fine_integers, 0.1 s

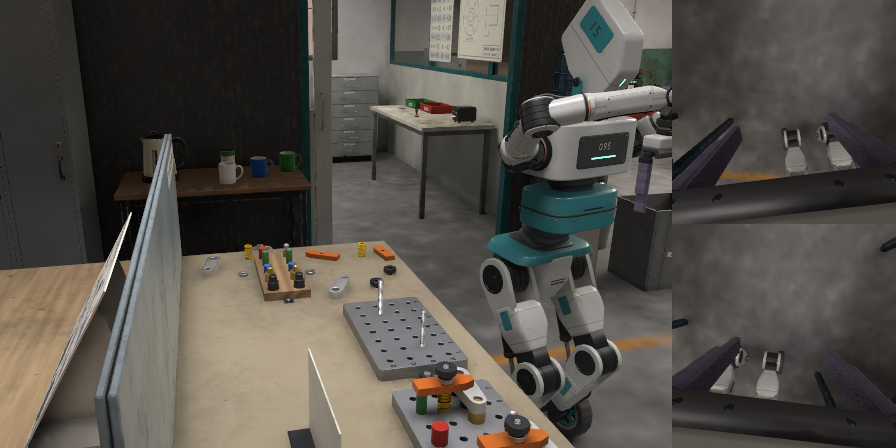R 459 -161 1082, 0 0 -100, 0 -100 0, 128. L 490 136 1127, 0 0 -100, 0 -100 0, 128. Base. Camera 1370 -1480 1476, -85 42 -30, 45 90 0
45932,-16122,108187,-31413,27,-18,12800,48979,13643,112651,31408,17,-40,12800,0,0,0

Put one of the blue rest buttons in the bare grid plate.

45911,-16179,108156,-31412,25,-4,12800,48983,13549,112657,31413,16,-9,12800,5348,-329,-1306
